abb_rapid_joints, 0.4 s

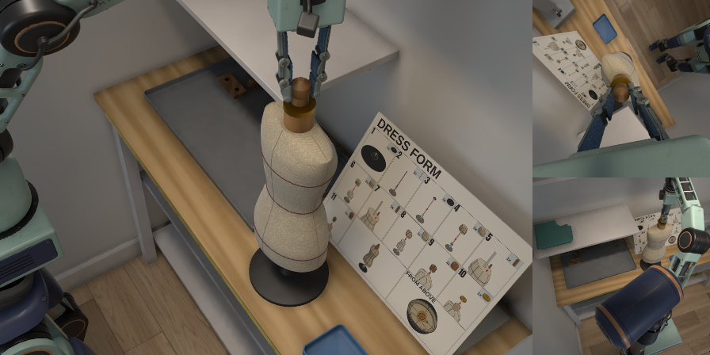R joints 58 31 53 64 156 -95 98, 496 -242 521, 0 0 -100, -94 34 0, 31. Torso joints 442. Base. Camera 22 -837 1168, 38 54 -75, 83 -56 1
MoveAbsJ [57.9,30.8,52.8,64.1,155.8,-95.5,98.2], vmax, fine, tool0;
g_MoveTo 31.1;
Set_torso [441.9];
Set_base [0.0,0.0,0.0];

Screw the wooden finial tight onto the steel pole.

MoveAbsJ [57.0,30.3,50.9,64.0,156.8,-95.2,136.7], vmax, fine, tool0;
g_MoveTo 0.0;
Set_base [0.0,-0.1,0.0];
